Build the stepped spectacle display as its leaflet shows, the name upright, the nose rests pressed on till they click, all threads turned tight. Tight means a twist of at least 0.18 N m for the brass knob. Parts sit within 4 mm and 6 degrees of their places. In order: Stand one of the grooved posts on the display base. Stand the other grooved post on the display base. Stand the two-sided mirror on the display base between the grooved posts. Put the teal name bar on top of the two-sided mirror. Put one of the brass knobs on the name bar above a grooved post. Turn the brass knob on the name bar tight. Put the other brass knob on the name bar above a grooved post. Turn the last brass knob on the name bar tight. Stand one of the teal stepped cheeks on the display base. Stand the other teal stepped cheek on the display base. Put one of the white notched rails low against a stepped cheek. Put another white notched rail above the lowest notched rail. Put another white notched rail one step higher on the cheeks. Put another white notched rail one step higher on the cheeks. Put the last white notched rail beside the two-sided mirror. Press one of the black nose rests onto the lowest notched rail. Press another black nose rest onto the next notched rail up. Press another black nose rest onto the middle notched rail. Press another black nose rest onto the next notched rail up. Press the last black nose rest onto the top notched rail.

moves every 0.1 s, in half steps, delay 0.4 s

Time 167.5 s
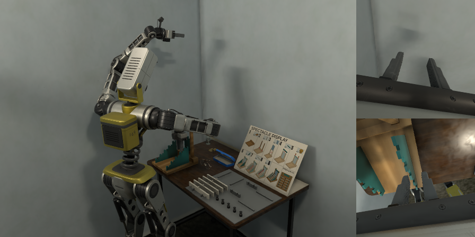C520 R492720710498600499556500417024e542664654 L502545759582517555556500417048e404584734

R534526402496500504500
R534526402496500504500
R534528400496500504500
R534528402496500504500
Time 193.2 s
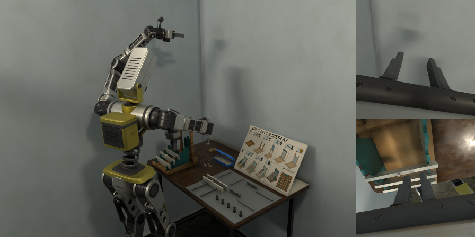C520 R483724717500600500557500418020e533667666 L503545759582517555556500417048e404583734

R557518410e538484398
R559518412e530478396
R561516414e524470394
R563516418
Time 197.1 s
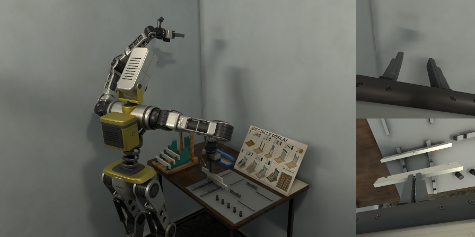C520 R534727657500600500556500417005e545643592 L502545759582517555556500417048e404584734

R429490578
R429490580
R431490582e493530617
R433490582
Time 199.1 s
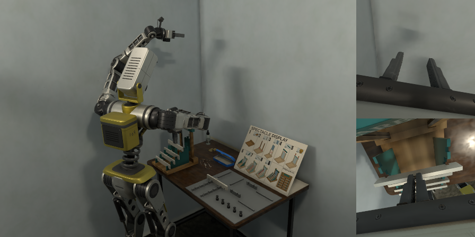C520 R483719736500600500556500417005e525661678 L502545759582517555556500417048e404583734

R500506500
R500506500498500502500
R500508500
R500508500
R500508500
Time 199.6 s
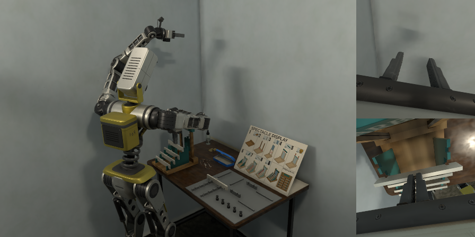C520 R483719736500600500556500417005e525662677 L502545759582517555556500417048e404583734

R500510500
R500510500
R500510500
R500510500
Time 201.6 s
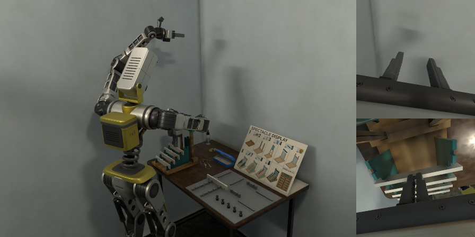C520 R483725736500600500556500417019e524665677 L502545759582517555556500417048e404583734

R500480500
R504460496502500498500
R517450479
R532452460502500496500
R549474443504500496500
R558504428504500496500
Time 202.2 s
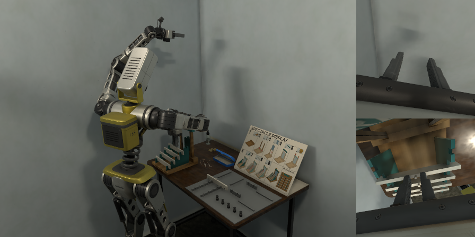C520 R483721736500600500556500417020e526663677 L502545759582517555556500417048e404583734

R560522422502500496500e554500423
R560526424502500496500
R560526424502500496500
R560526424502500496500
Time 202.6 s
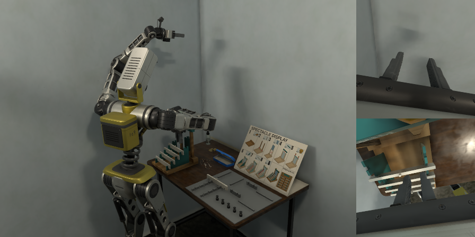C520 R493715723503600503556501417020e537661665 L502545759582517555556500417048e404583734

R562526424502500494500
R562528424502500494500
R560528426502500496500
R560526426504500496500
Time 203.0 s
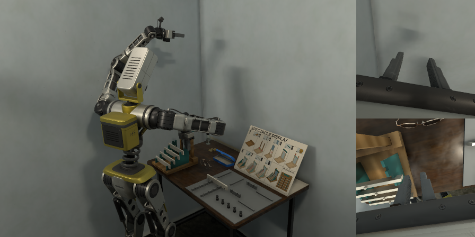C520 R506721706506600505556501417020e546661646 L502545759582517555556500417048e404583734

R560526424504500496500e507474407
R560526424502500496500e503466412
R560526426502500496500
R560526424502500496500
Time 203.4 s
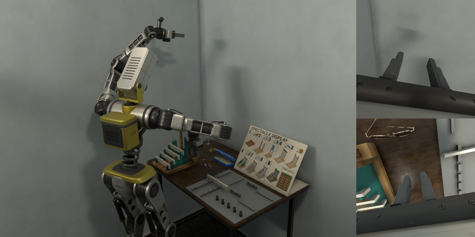C520 R520727690510599508556500417020e550658624 L502545759582517555556500417048e404583734

R560526424504500496500
R558528428504500496500
R547536443502500496500
R532542462502500496500
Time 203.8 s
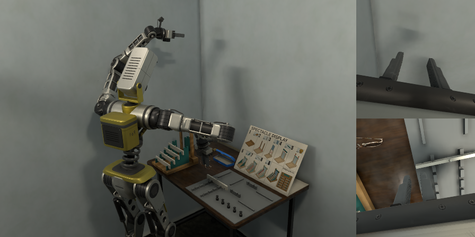C520 R533733672513599509557500418020e549651605 L502545759582517555556500417048e404583734

R515528481
R504508494
hold
R500500500
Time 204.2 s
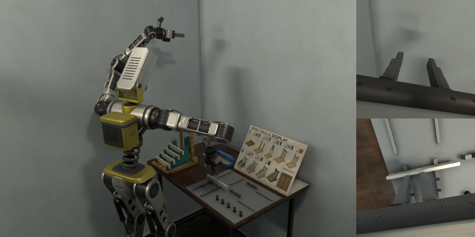C520 R543740660516598512557500418020e546646595 L502545759582517555556500417048e404583734

R500504500
R500518502
R500532502498500500500
R500526500
R500512500
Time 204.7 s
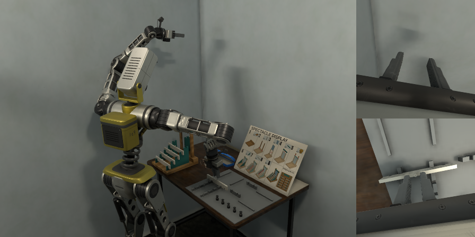C520 R543742659517598512557500418020e546646595 L502545759582517555556500417048e404583734

hold
hold
R500500500500500500480
hold
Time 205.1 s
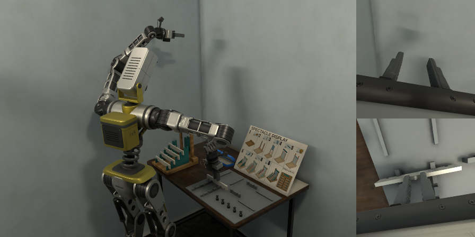C520 R544747659517598511557500418020e547649597 L503545759582517555556500417048e404583734

hold
hold
hold
hold
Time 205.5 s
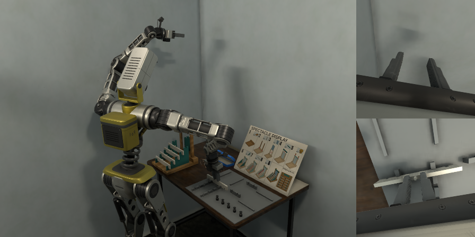C520 R544747659517598511557500418005e547649597 L502545759582517555556500417048e404583734

R500480500
R500456500
R500428500
R498408502
R493402512
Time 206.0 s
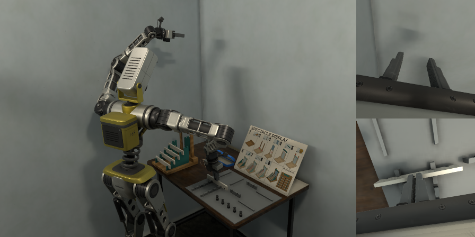C520 R543745659517598511557500418005e546648596 L503545759582517555556500417048e404583734

R483410525
R469428548
R456448567
R449466579e531532584
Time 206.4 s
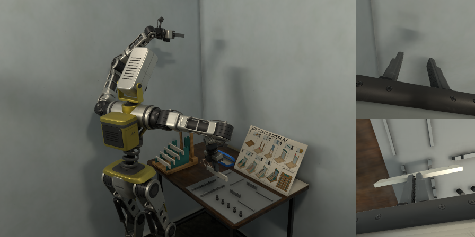C520 R543726660517598511557500418005e544641590 L502545759582517555556500417048e404583734

R445478583
R445484585
R445490583
R445494585
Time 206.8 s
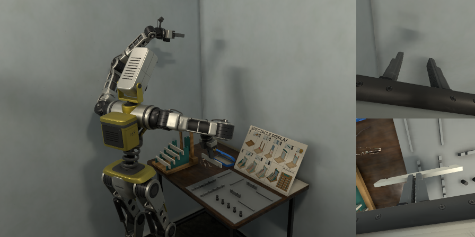C520 R532713676517598511557499418005e549645601 L503545759582517555556500417048e404583734

R443496586502500500500e493522611
R443494584
R445494583
R445494585
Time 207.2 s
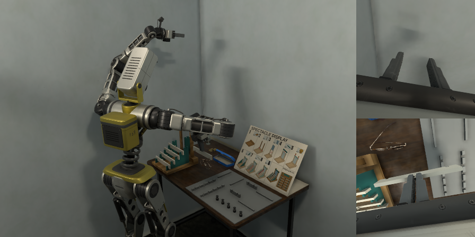C520 R522711693517598511557499418005e551653626 L502545759582517555556500417048e404583734

R443494586
R443494584
R443494584e449500587
R445494585e445496581
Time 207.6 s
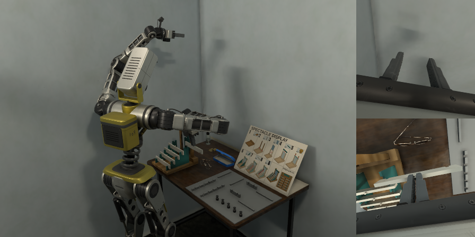C520 R510710712517598511557500418005e546657650 L502545759582517555556500417048e404583734

R447498581e442494574
R458514563
R472528542
R487522521
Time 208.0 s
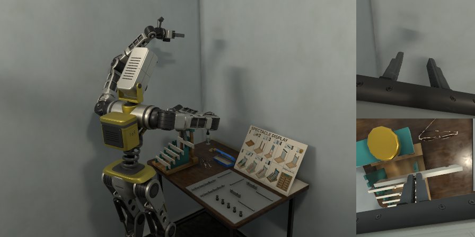C520 R497709731517598511557499418005e535657670 L502545759582517555556500417048e404583734

hold
hold
hold
hold
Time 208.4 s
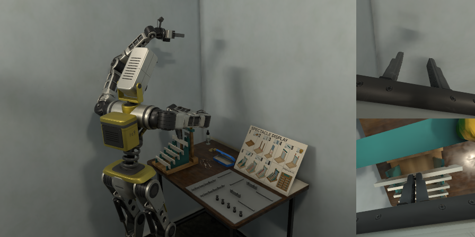C520 R490713741517598511557500418005e526659678 L502545759582517555556500417048e404583734

R500504500
R500510500498498502500
R500512500
R500510500
R500510500
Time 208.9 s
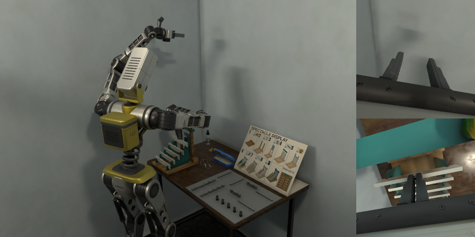C520 R490713741517598511557500418005e526659678 L502545759582517555556500417048e404583734

R500510500
R502508500
R502508500
R500510500
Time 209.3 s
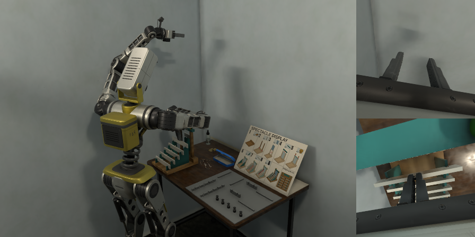C520 R490716741516598511557500418005e526660678 L502545759582517555556500417048e404583734

R500510500
R500510500
R500508500
R500504500
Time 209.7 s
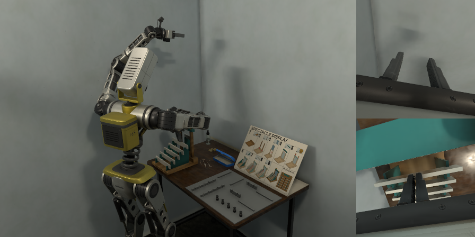C520 R491718741516598511557500418005e526661678 L502545759582517555556500417048e404583734

hold
hold
R500504500500500500515
hold
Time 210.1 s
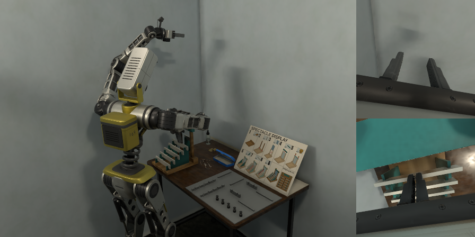C520 R491719741516598511557500418005e525662678 L502545759582517555556500417048e404583734

hold
hold
hold
hold
R500480498
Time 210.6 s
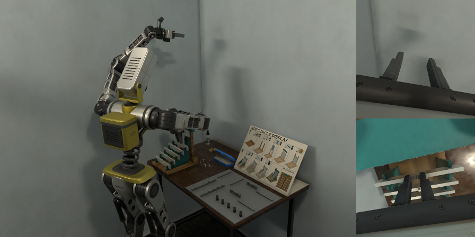C520 R490720741516598511557500418019e525662678 L502545759582517555556500417048e404583734

R504460492
R518466461498500502500
R532490426496502504500e555496445
R539510408e560502428
R540520405498500502500
R538524406496500504500
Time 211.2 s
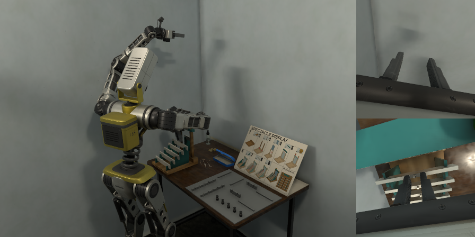C520 R491714739516598511558500418020e529660675 L502545759582517555556500417048e404583734

R538526406496500504510
R540526403496500504500
R540524403496500504500
R538524406
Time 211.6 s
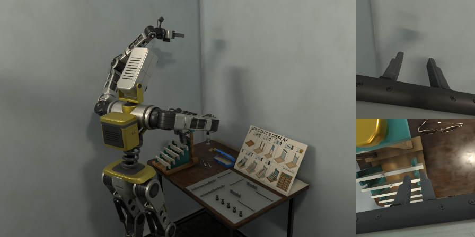C520 R500717716513599509557500418020e541661657 L502545759582517555556500417048e404583734

R538524406496500502500
R539524408496500504500e514474399
R538524406496500504500e508466397
R540524405
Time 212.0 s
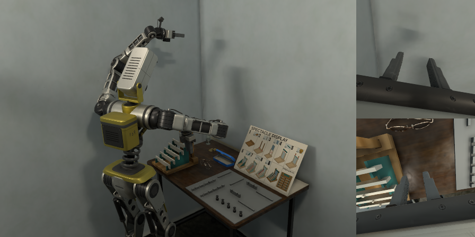C520 R508722698510599507557500418030e548661635 L503545759582517555556500417048e404583734

R538524406496500504500
R539524408
R538524406498502504500
R540524405498500504500
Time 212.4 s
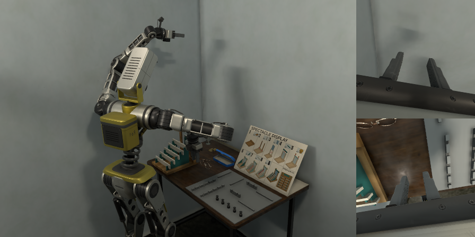C520 R517727677508600505557500418030e550654612 L503545759582517555556500417048e404583734

R540524405496500502500
R541524407496500502500
R539524408496500504500
R540524405
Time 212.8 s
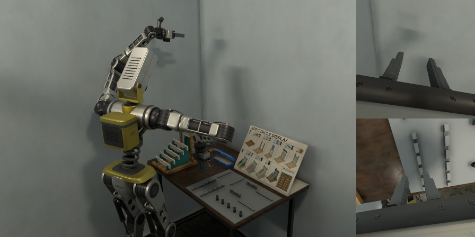C520 R526733653504600504557501418030e545643591 L502545759582517555556500417048e404583734

R539524408498502502500
R530534428498500502500
R519540451498500502500
R511528475498500502500
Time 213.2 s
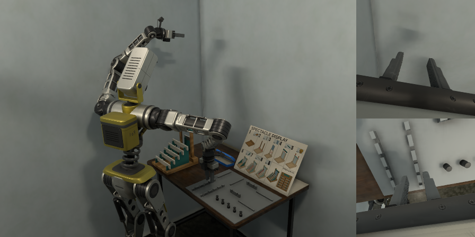C520 R534738634502600501557500418030e538632580 L502545759582517555556500417048e404583734

hold
hold
hold
R500518502
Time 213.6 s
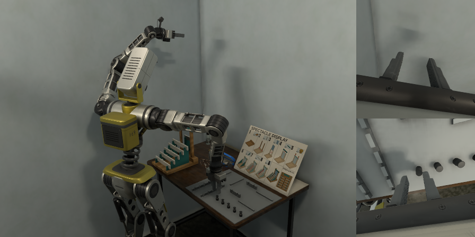C520 R539745620500600500556500417030e537631579 L503545759582517555556500417048e404583734

R498536502
R498536500
R500526500
R500516498
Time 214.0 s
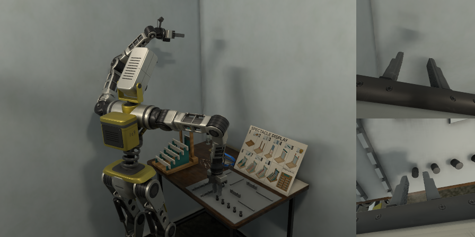C520 R539747620500600500556500417030e538632580 L502545759582517555556500417048e404583734

R500508500
hold
hold
R500500500500500500470
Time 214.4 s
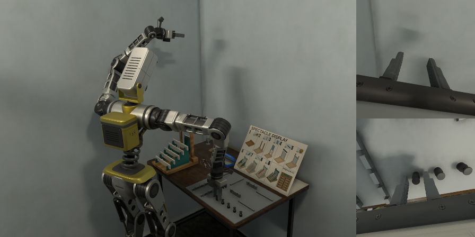C520 R539754620500600500556500417030e540636583 L502545759582517555556500417048e404583734

hold
hold
hold
hold
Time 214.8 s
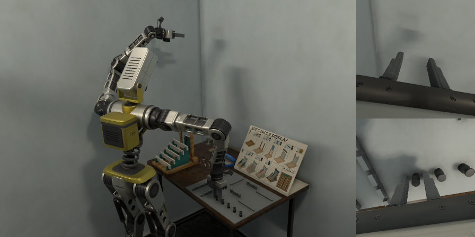C520 R539754620500600500556500417030e540637583 L502545759582517555556500417048e404583734

hold
R500480500
R498458504
R479452525
R459456553
R446470569
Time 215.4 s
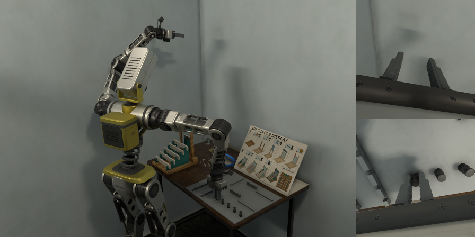C520 R539753620500600500556500417015e540636583 L503545759582517555556500417048e404583734

R439484578
R437490580
R437492580
R437490580e526560567
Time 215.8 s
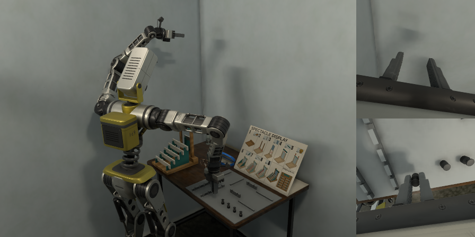C520 R533743628500600500556500417015e540635582 L502545759582517555556500417048e404583734

R437490580e527556579
R437490580e519560589
R435492578
R435492578
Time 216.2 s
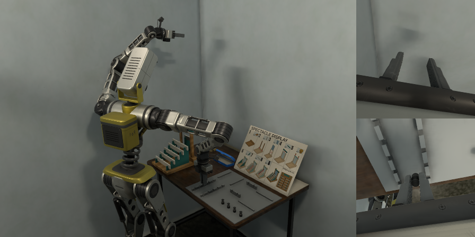C520 R519741646500600500556500417015e545647594 L502545759582517555556500417048e404583734

R437490580
R437490582
R437490580e478540607
R437490580e472530606
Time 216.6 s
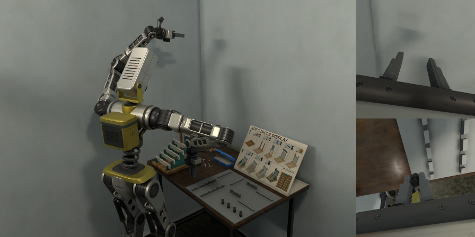C520 R505739664500600500557500418015e548661615 L503545759582517555556500417048e404583734

R437490578
R437490578
R437490580
R437490580
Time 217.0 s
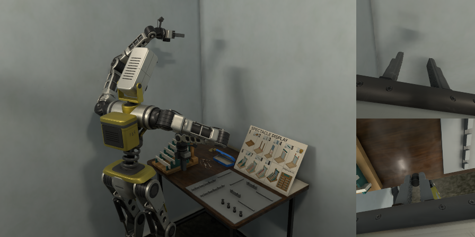C520 R491737682500600500557500418015e544670638 L503545759582517555556500417048e404583734

R437490580e441506584
R437490580e439500580
R439494578e436500570
R451510559
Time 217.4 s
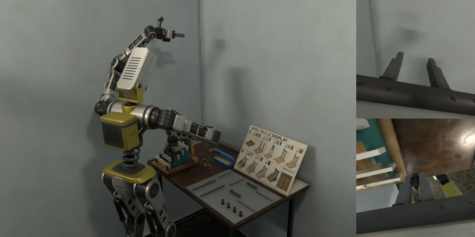C520 R475734702500600500557500417015e533675659 L502545759582517555556500417048e404583734

R468524540
R485520521
hold
hold
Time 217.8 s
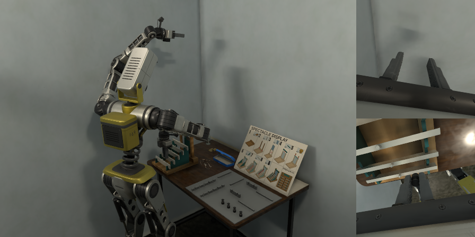C520 R464733717500600499557499418015e519676674 L502545759582517555556500417048e404583734

hold
R500502498
R500508498
R500510500
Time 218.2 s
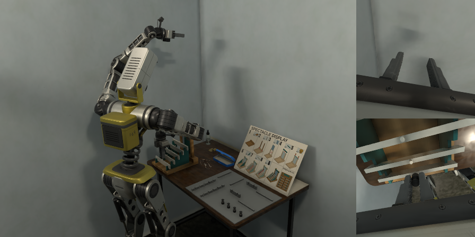C520 R461736721500600500557500418015e517677675 L502545759582517555556500417048e404583734

R500510500
R500510500
R500510500
R500512500498500500500
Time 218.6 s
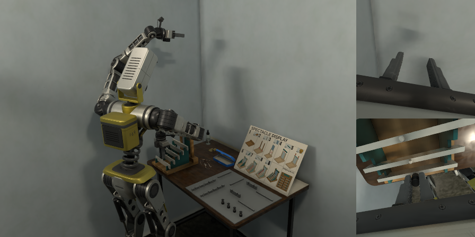C520 R461737720500600500557500418015e516677675 L502545759582517555556500417048e404583734

R500510500
R500510500
R500514500
R500518500
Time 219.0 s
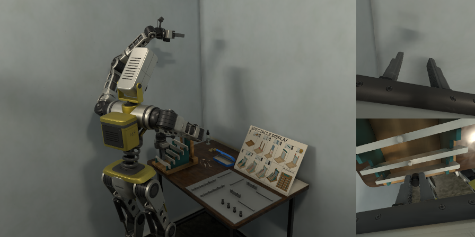C520 R461740720500600500557500418015e516678675 L502545759582517555556500417048e404583734

R500522498
R500500502
R502500500
R500502500
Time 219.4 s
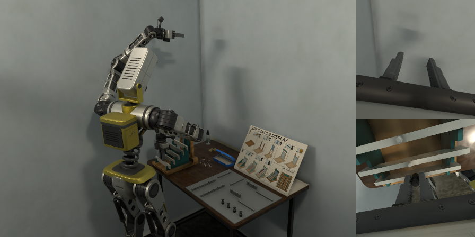C520 R461740721500600500557500418015e515678675 L502545758582517555556500417048e404583734

hold
hold
hold
hold
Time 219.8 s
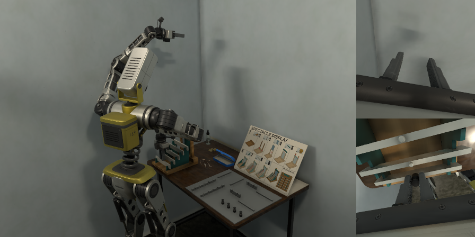C520 R461740721500600499557500418015e516678675 L502545759582517555556500417048e404584734

R500498498500500500500
R500496498
R500496500
hold
hold
